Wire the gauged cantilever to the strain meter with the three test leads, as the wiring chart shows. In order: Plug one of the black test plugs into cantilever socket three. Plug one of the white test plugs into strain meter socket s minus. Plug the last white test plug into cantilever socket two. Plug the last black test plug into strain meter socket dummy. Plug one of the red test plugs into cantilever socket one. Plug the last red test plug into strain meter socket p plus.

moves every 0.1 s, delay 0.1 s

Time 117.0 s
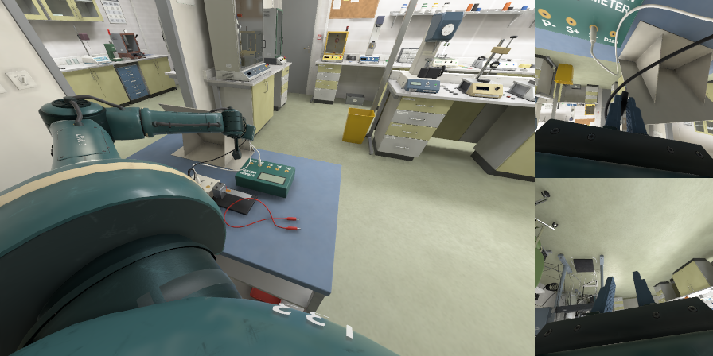C540 R656560226563578502497500600032e607506152 L480580411501558582402484512010e416534329 E546540

L511542511493494491500
L508539510496496495500
L504532506
L502524503
L501516501
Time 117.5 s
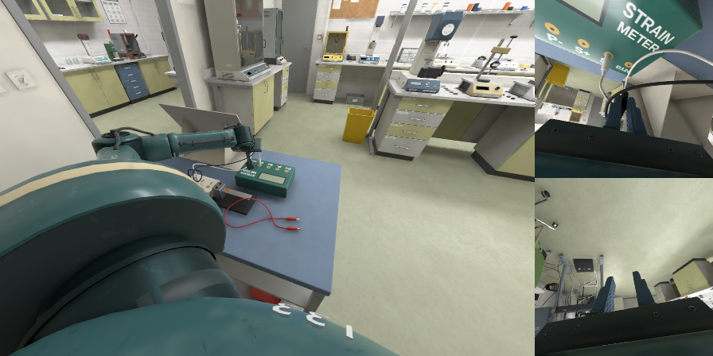C540 R656560225563578502497500600032e607506151 L485600416501566575400499503010e422551333 E546540

L500511500
L500507500
L500504500
hold
hold
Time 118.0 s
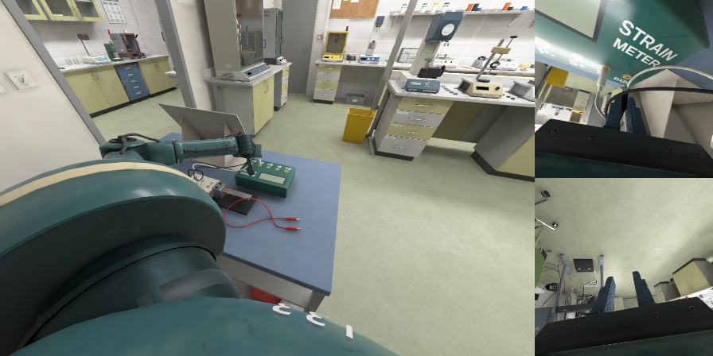C540 R656560226563578502497500600032e607506152 L485605416502565576400499503010e423554333 E546540

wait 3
L501502498
L501505496
L501507497
L501508499
L500508500
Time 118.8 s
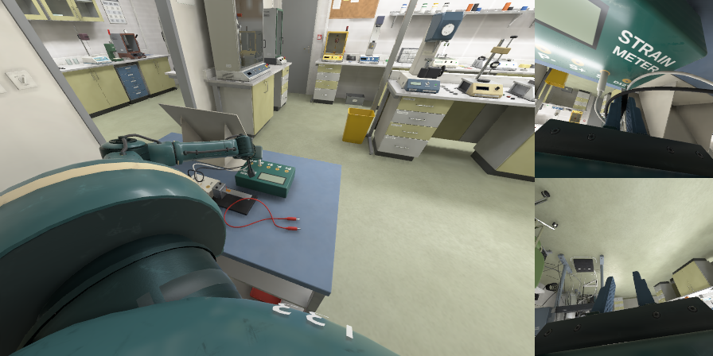C540 R656560226563578502497500600032e607506152 L485607415502565576400499503010e423555333 E546540

L500508500
L500507500
L500507500
L500507500
hold
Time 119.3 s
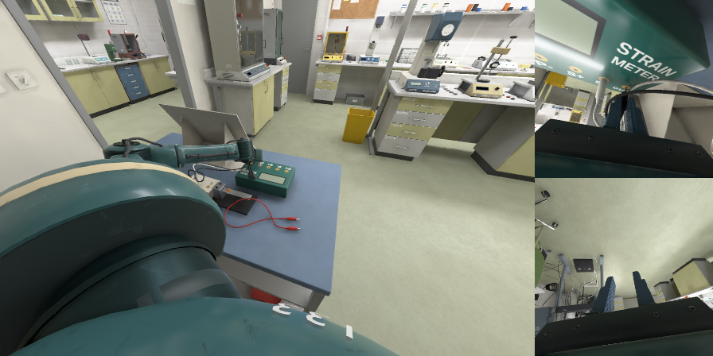C540 R656560226563578502497500600032e607506152 L485610415502565576400499503010e424556333 E546540

hold
hold
hold
L500506500
L500510500
L500513500500500500500
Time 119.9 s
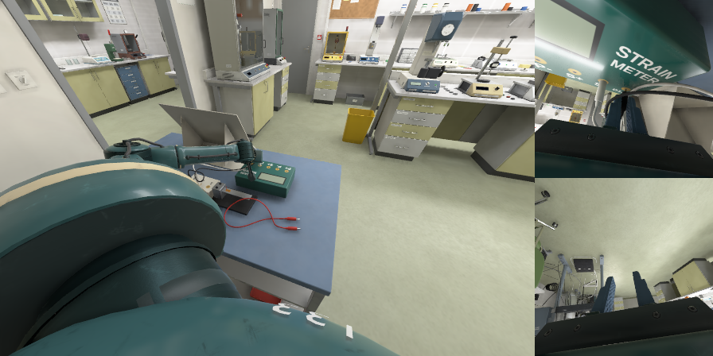C540 R656560226563578502497500600032e607506152 L485611415502565576400499503010e424557333 E546540

L500516500
L500517500
L500514500499500500500
hold
hold
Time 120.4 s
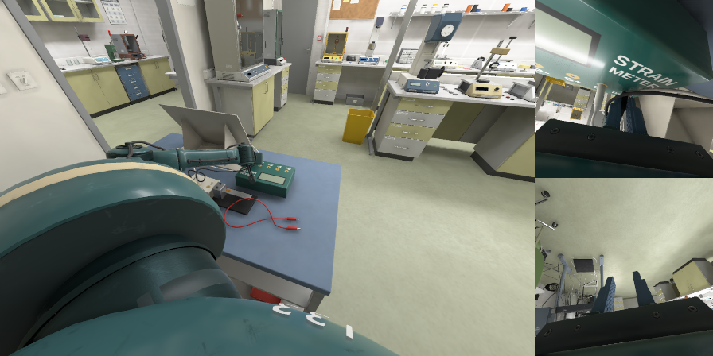C540 R656560226563578502497500600032e607506152 L485612416502562578400499503011e424558333 E546540

L500510499496500501500
L500506499495500501500
L500505499
hold
hold
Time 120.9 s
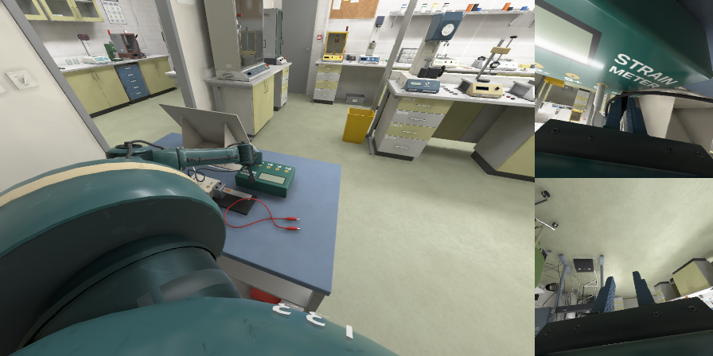C540 R656560226563578502497500600032e607506152 L485612415501564577400499503011e424558333 E546540

L500502499
L500499499
L500498499498500500500
hold
hold
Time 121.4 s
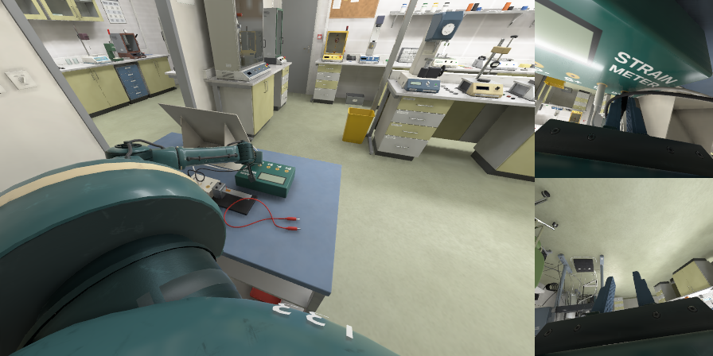C540 R656560225563578501497500600032e607506151 L485612415501565576400499503011e424557332 E546540

L500498499500500500518
hold
hold
hold
L501499499
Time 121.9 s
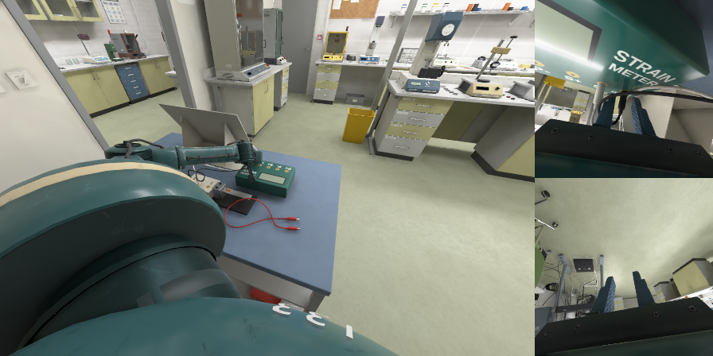C540 R656560226563578502497500600032e607506152 L485612415501565576400499503028e424557332 E546540

L501494492
L500486484
L500479476499500500500
L501476471498499498500
L503480472494495494500
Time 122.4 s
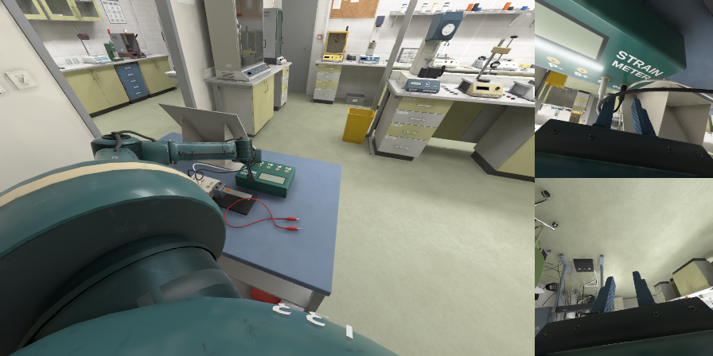C540 R656560225563578501497500600032e607506151 L485605407501566575400499502028e421551332 E546540

L503489477490491491500
L504495481488490490500
L504498482488490489504
L504498481488490489500
L505498479488490489500
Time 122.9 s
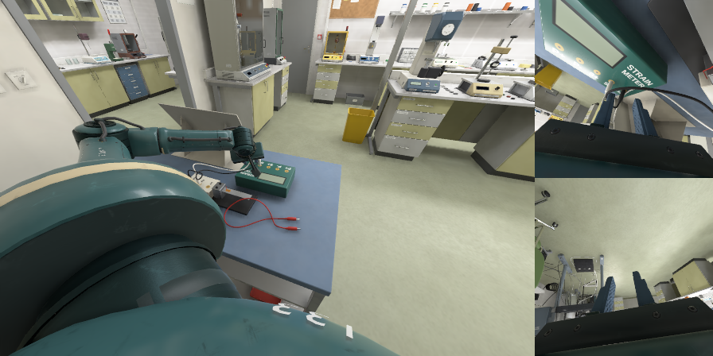C540 R656560226563578501497500600032e607506151 L487601396502578562402515485032e418544331 E546540

L506499478488490489500
L506500478488489489500
L507500478488489489500
L507501477488490489500
L507501476488490489500
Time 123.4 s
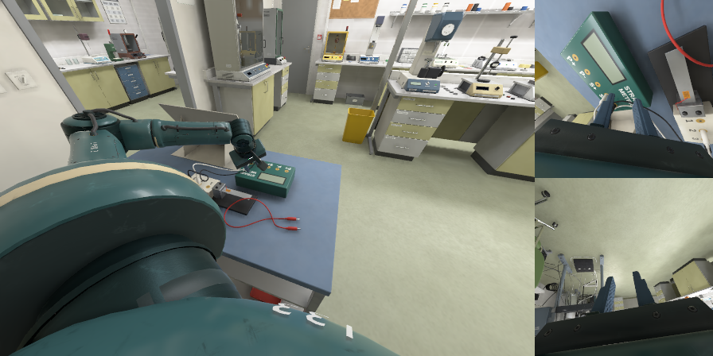C540 R656560226563578501497500600032e607506152 L490600384509589545412528461032e417539330 E546540

L507502475488490489500
L508503476488490489500
L509504476488490489500
L509503475488490489500
L509503475489490489500
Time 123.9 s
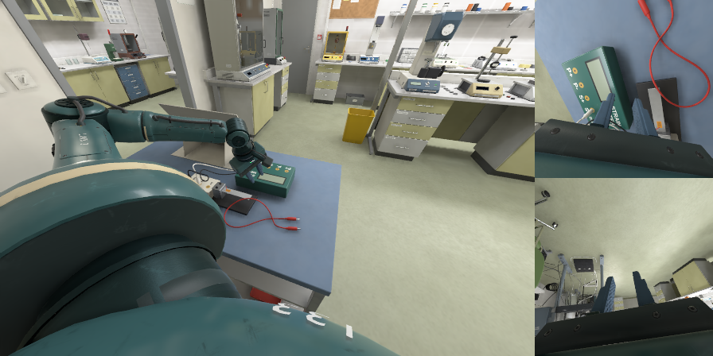C540 R656560226563578501497500600032e607506152 L494602371521594527428534439032e415533329 E546540

L509504476488490489500
L509504477488490489500
L510505477488490489500
L510505477488489489500
L510505478488489489500
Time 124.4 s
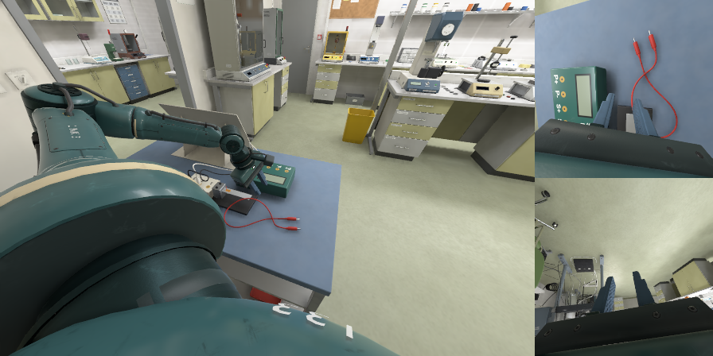C540 R656560226563578502497500600032e607506152 L499604358536593512448531420032e414526326 E546540

L510506479489490489500
L510507479489490489500
L509507480488490489500
L509507482488490489500
L510507483488490489500
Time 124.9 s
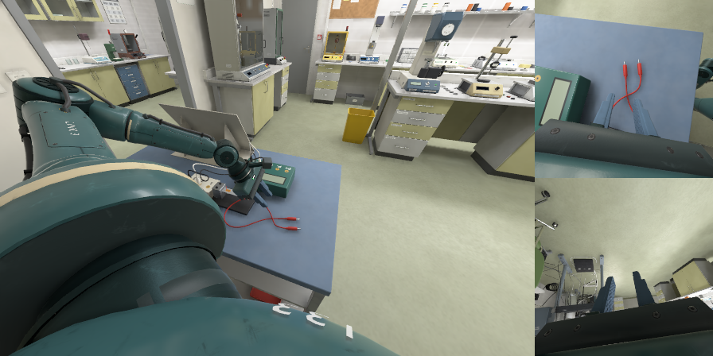C540 R656560226563578502497500600032e607506152 L504607347552585502471520406032e413524325 E546540

L510508485488490489500
L509508486489490489500
L509509488490491490500
L509510490491493492500
L509513492494495495500
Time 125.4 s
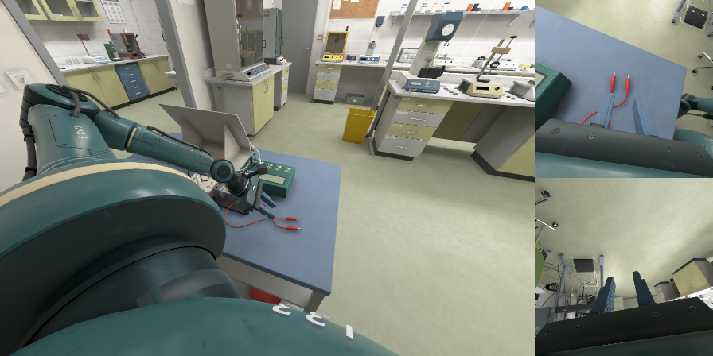C540 R656560226563578502497500600032e607506152 L509612340568574496491504401032e413526325 E546540

L508514493497497497500
L506511495
L503506498
L501503500
hold
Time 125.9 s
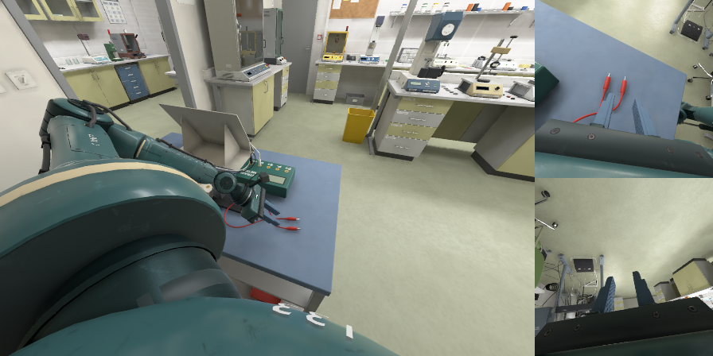C540 R656560226563578502497500600032e607506152 L512617337571571496494500400032e414533328 E546540

hold
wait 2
L509504499
L519509499
L523515499500499500500
L522518499
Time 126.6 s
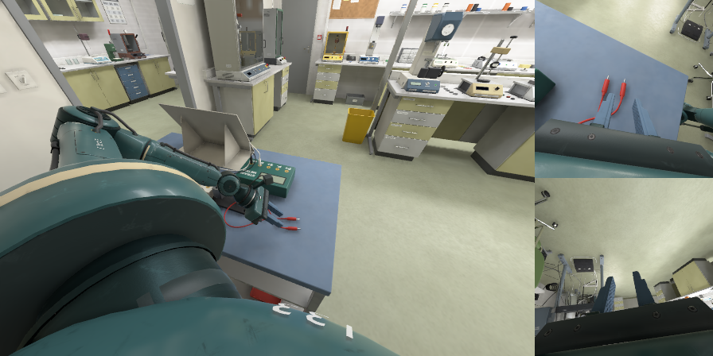C540 R656560226563578502497500600032e607506152 L516619337571571496494500400032e416538329 E546540

L517518499
L511517500
L506514500
L504511499
L502507500
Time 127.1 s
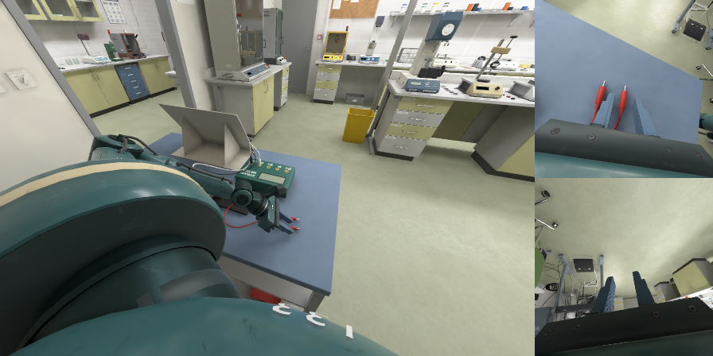C540 R656560226563578502497500600032e607506152 L524628336571571496495500400032e420552331 E546540

L501504500
L500503501500500500467
hold
hold
hold
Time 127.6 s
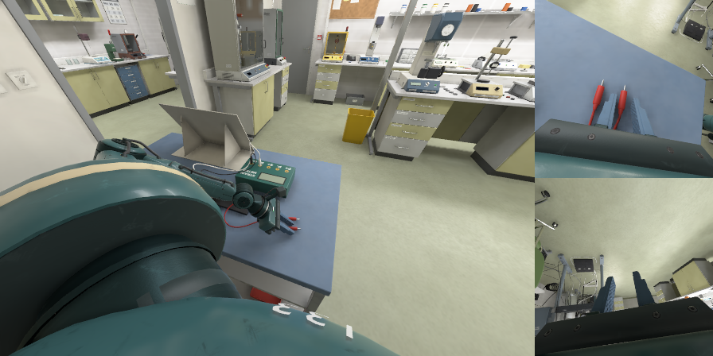C540 R656560226563578502497500600032e607506152 L524629336571570496495500400021e420554331 E546540

hold
hold
hold
hold
L500493501
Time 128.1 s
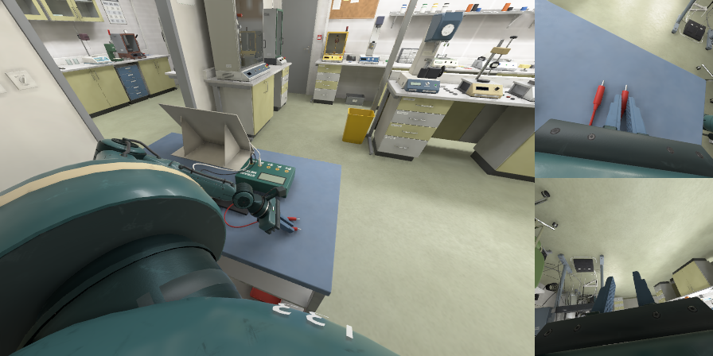C540 R656560226563578502497500600032e607506152 L524629336571570496495500400010e420554331 E546540

L500483501
L500470503501500501500
L498463507502501502500
L496460515504504505500
L495461522507508509500
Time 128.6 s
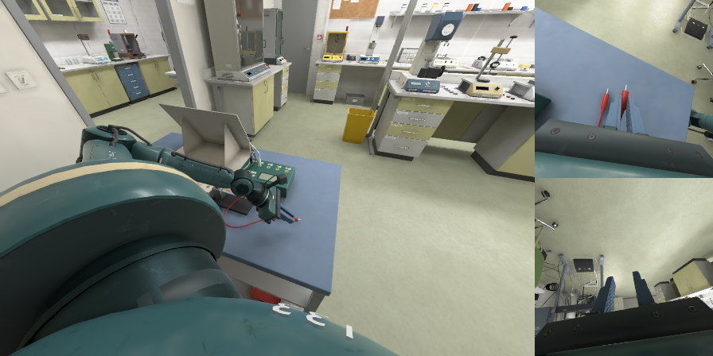C540 R656560226563578502497500600032e607506152 L523616339569572497494502400010e418547331 E546540

L493465525509510511500
L491469525510510512500
L489473525511510513500
L488475525511510513500
L487477525510509513500
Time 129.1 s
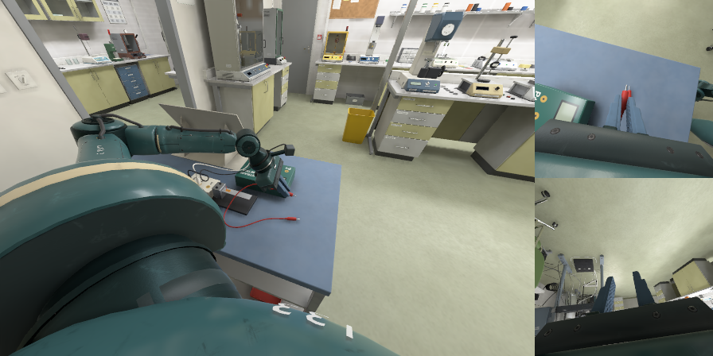C540 R656560226563578502497500600032e607506152 L519599352552586501474516405010e419542331 E546540

L485479523510510513500
L483482523511510513500
L482484522511510513500
L481486521510509513500
L481488519510510513500
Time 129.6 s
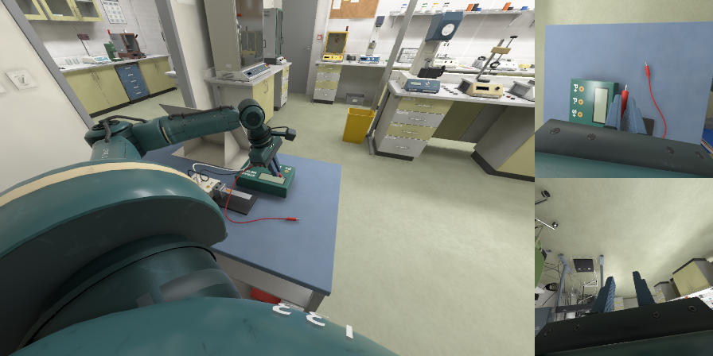C540 R656560226563578502497500600032e607506152 L510589364532594510453525415010e422545334 E546540

L479491518511510513500
L478493517511510512500
L477496515511510512500
L477498513510509513500
L476501512510509513500
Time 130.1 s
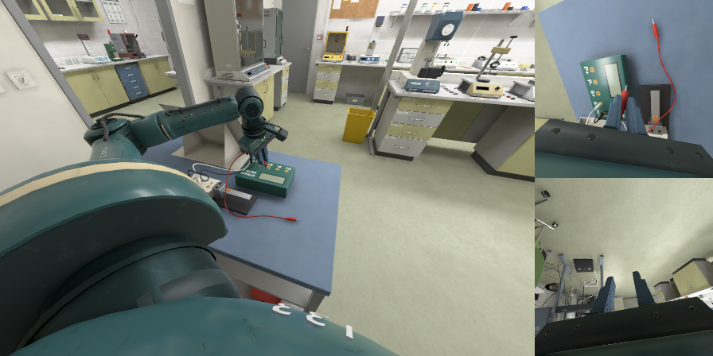C540 R656560226563578502497500600032e607506152 L499585373513596525433527431010e422544334 E546540

L476503511511510513500
L475506509511510513500
L475507508511510513500
L475509508510510513500
L475509507510509512500
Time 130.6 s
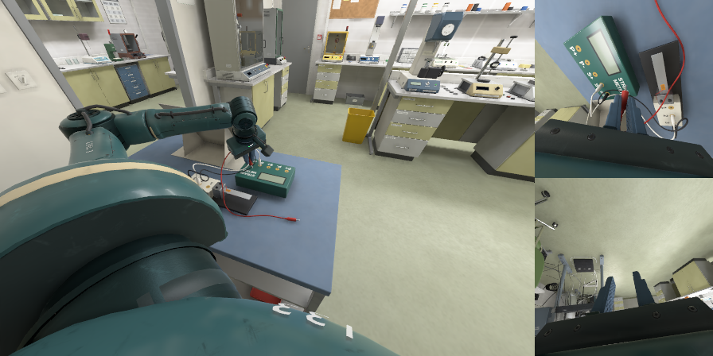C540 R656560226563578502497500600032e607506152 L486588379497590543416521450010e418538331 E546540

L475510506510509512500
L475511505511510513500
L475512504511510513500
L473513503510509512500
L464514502508508510500e491476485
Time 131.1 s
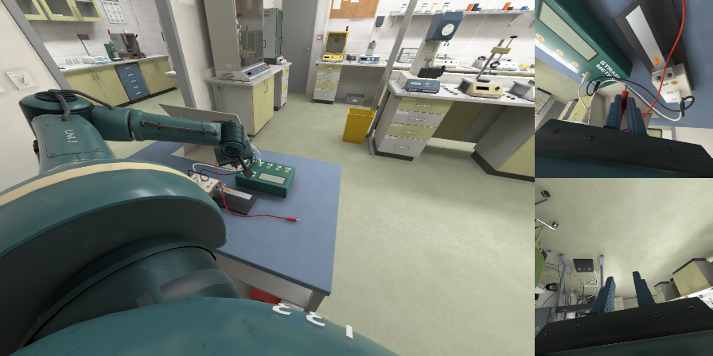C540 R656560226563578502497500600032e607506152 L472593382486578561405508469010e412529325 E546540

L457515499507506508500
L456512496504503504500
L461510492501501502500
L468509491
L474509491
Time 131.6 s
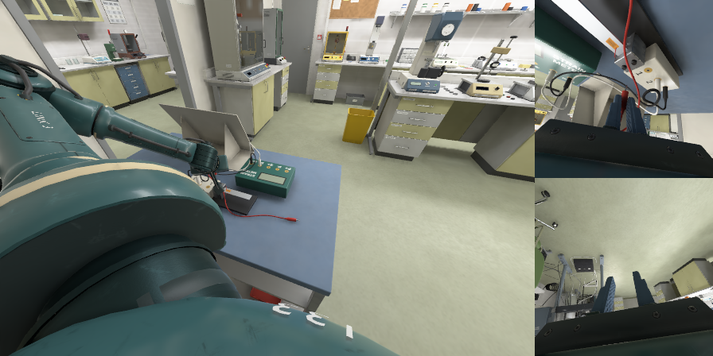C540 R656560226563578502497500600032e607506152 L452600380484571568403500477010e408515317 E546540

L480509492
L485510494
L492510496
L497508499
L500506500
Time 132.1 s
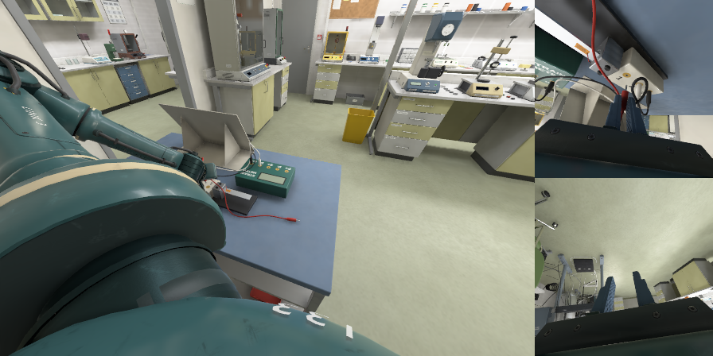C540 R656560226563578502497500600032e607506152 L443605376484572568403500477010e407511313 E546540

L501504500
hold
hold
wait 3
L500501502
L500502504
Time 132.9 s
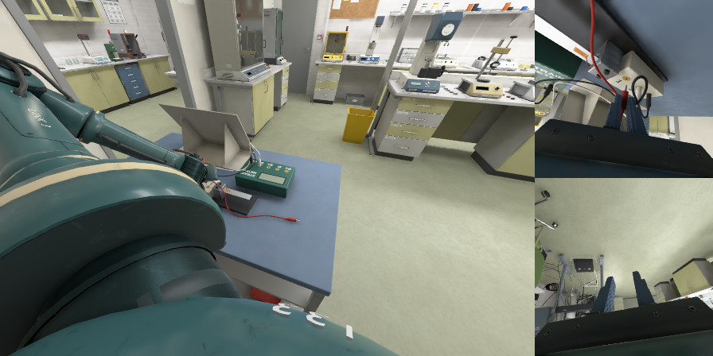C540 R656560226563578502497500600032e607506152 L444607376484572568403500477010e408513314 E546540

L500504503
L500505502
L500507501
L500508500
L500508500
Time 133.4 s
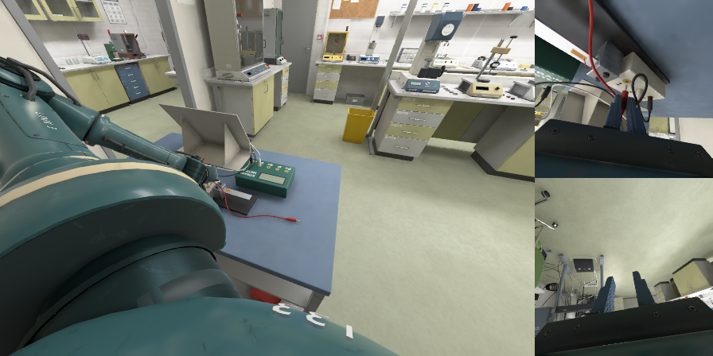C540 R656560226563578502497500600032e607506152 L444609378484572568403500477010e408515316 E546540

L500507500
L500507500
L500510500
hold
hold
